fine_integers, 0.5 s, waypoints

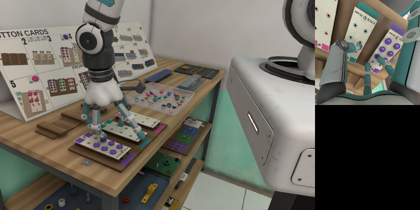R 451 -147 55, -10 -9 -99, 70 70 -14, 54, tips 0 -35 147, 112 -37 129, 21 28 146, -20 28 147, -113 -37 129. Base. Camera 264 410 393, 9 -91 -41, -99 -13 8
45132,-14653,5488,-11759,-28458,1915,5420,0,-3523,14662,11220,-3680,12933,2058,2845,14643,-2042,2837,14657,-11279,-3693,12912,0,0,0

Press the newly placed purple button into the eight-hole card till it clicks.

45466,-14987,4709,-11748,-28458,1932,5464,0,-3548,14647,11245,-3698,12906,2035,2862,14649,-2019,2810,14632,-11287,-3705,12941,2,0,0
